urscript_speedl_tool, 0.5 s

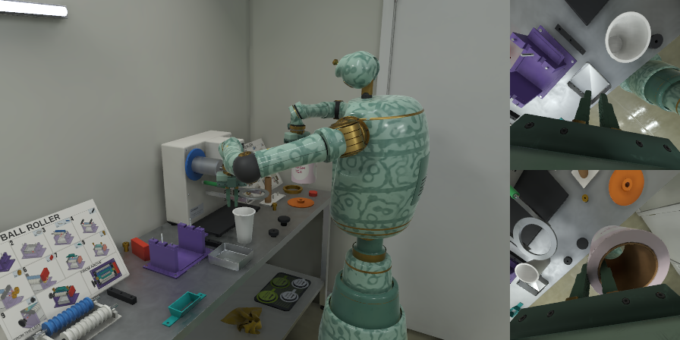R 181 456 1729, -2 100 0, 86 1 51, 19. L -89 546 1416, 0 100 0, 100 0 5, 16. Base. Camera 1520, 0 28 96, 100 1 0

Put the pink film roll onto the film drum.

speedl(in_tool([-0.014, 0.004, -0.022, 0.00, 0.00, 0.00]), a=5) # right
rq_move(255) # right
speedl(in_tool([0.000, 0.000, 0.000, 0.00, 0.00, 0.00]), a=5) # left
rq_move(219) # left
set_base([0.000, 0.000, 0.000])
